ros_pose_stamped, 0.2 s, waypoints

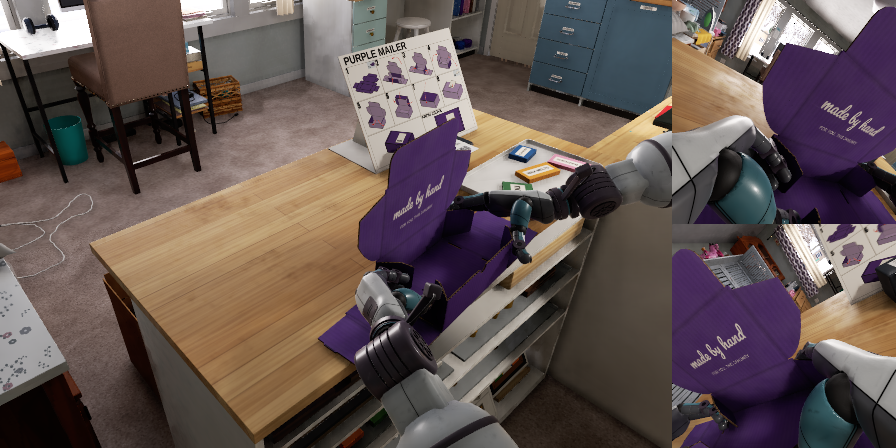R 524 -110 46, -2 91 -40, 100 1 -3, 119, tips 21 -39 135, 30 153 137, 6 155 137. L 521 82 38, 7 -90 -44, -100 -8 2, 35, tips 21 -30 153, 30 -86 154, 6 -86 154. Base. Camera 105 647 652, 61 -56 -57, -68 -74 0
right_pose: {position: {x: 0.5244, y: -0.1099, z: 0.0463}, orientation: {x: -0.596, y: -0.590, z: -0.376, w: 0.396}}
right_gripper: {position: 0.1190}
right_thumb: {thumb_x: 0.0210, thumb_y: -0.0387, thumb_z: 0.1346}
right_index: {index_x: 0.0301, index_y: 0.1529, index_z: 0.1371}
right_middle: {middle_x: 0.0060, middle_y: 0.1554, middle_z: 0.1366}
left_pose: {position: {x: 0.5211, y: 0.0821, z: 0.0377}, orientation: {x: 0.628, y: -0.570, z: 0.384, w: 0.366}}
left_gripper: {position: 0.0353}
left_thumb: {thumb_x: 0.0212, thumb_y: -0.0302, thumb_z: 0.1532}
left_index: {index_x: 0.0296, index_y: -0.0859, index_z: 0.1545}
left_middle: {middle_x: 0.0060, middle_y: -0.0859, middle_z: 0.1545}
base: {forward: 0.0000, left: 0.0000, turn_left: 0.000}

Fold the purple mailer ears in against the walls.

right_pose: {position: {x: 0.5243, y: -0.1094, z: 0.0459}, orientation: {x: -0.595, y: -0.589, z: -0.375, w: 0.396}}
right_thumb: {thumb_x: 0.0214, thumb_y: -0.0378, thumb_z: 0.1351}
right_index: {index_x: 0.0301, index_y: 0.1524, index_z: 0.1382}
right_middle: {middle_x: 0.0060, middle_y: 0.1547, middle_z: 0.1360}
left_pose: {position: {x: 0.5216, y: 0.0777, z: 0.0375}, orientation: {x: 0.626, y: -0.572, z: 0.383, w: 0.367}}
left_gripper: {position: 0.0453}
left_thumb: {thumb_x: 0.0212, thumb_y: -0.0234, thumb_z: 0.1536}
left_index: {index_x: 0.0296, index_y: -0.0902, index_z: 0.1549}
left_middle: {middle_x: 0.0060, middle_y: -0.0876, middle_z: 0.1544}
base: {forward: 0.0000, left: 0.0001, turn_left: 0.000}
